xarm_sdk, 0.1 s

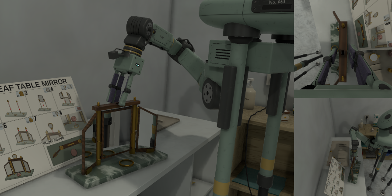R 425 288 224, -2 34 -94, 100 6 0, 36. Base. Camera -332 839 428, 73 -65 -21, -66 -75 5
arm.set_servo_cartesian([424.8, 287.8, 223.8, -179.8, -19.7, 93.3])
arm.set_gripper_position(258)
base.move(0.0, 0.0, 0.0)

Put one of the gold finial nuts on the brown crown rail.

arm.set_servo_cartesian([429.6, 286.9, 243.6, -179.9, -19.5, 93.6])
arm.set_gripper_position(329)
